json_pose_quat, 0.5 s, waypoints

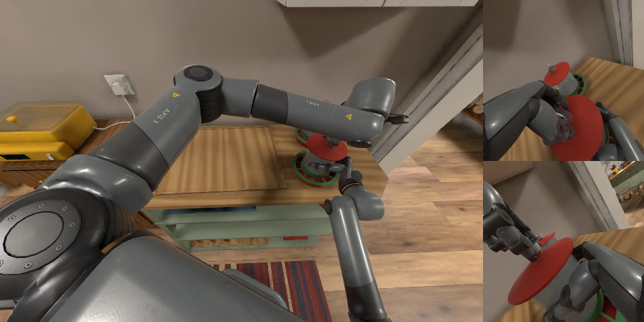R 625 -73 852, 46 85 -26, 88 -48 0, 96, tips 17 -15 121, 29 107 123, 6 101 125, -17 100 122. L 624 -69 941, -1 -1 -100, -96 -27 1, 34, tips 17 -22 124, 26 -72 125, 6 -72 125, -13 -40 66. Base. Head 25 49. Camera 120 32 1312, 59 27 -76, 42 -91 0
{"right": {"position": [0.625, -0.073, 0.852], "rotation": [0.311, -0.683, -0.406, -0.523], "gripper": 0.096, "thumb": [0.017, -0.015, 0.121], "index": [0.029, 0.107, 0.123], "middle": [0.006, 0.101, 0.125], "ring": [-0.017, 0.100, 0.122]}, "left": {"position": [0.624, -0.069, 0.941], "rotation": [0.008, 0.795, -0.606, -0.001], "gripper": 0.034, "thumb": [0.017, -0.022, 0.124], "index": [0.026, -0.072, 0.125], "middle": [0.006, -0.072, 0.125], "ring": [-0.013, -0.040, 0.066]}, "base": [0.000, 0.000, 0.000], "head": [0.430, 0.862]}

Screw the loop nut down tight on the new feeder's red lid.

{"right": {"position": [0.624, -0.073, 0.849], "rotation": [0.311, -0.683, -0.406, -0.522], "gripper": 0.088, "thumb": [0.014, -0.001, 0.123], "index": [0.029, 0.088, 0.128], "middle": [0.006, 0.095, 0.125], "ring": [-0.017, 0.095, 0.123]}, "left": {"position": [0.625, -0.068, 0.941], "rotation": [0.003, 0.946, -0.324, -0.002], "gripper": 0.008, "thumb": [0.019, -0.043, 0.119], "index": [0.025, -0.060, 0.122], "middle": [0.006, -0.061, 0.122], "ring": [-0.013, -0.040, 0.063]}, "base": [0.000, 0.000, 0.001]}
